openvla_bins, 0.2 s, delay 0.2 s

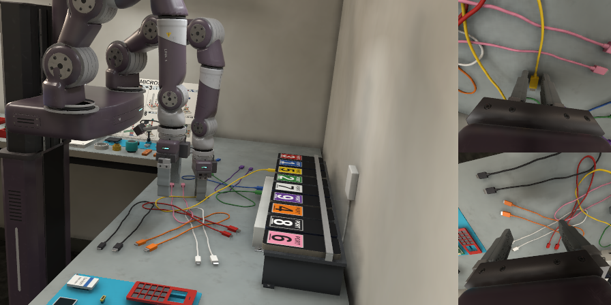R -151 81 1132, -8 96 26, 14 -25 96, 94. L -93 135 1421, -8 96 26, -21 -27 94, 28. Base. Camera 523, 8 -96 -26

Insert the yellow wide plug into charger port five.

128 128 128 128 128 128 255 128 128 128 127 128 128 0 128 128 128
